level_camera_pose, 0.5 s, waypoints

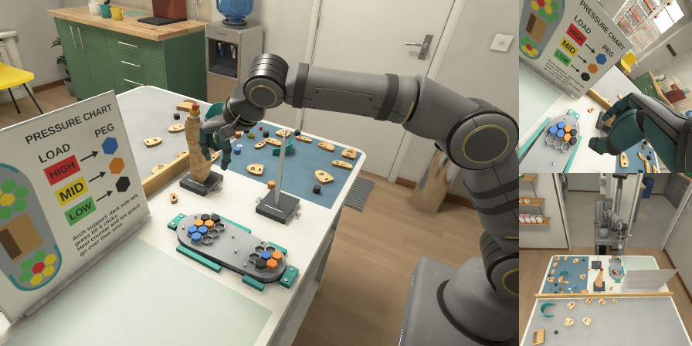R -64 354 534, 0 100 0, -75 0 66, 21, tips 12 16 104, 13 62 105, 5 37 62. Base. Camera 596, 4 58 82, 100 -7 0
R484588384500600500425500566021t500500500i500500500m500500500 B500500500

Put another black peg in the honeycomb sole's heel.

Rm500499500 B517419472
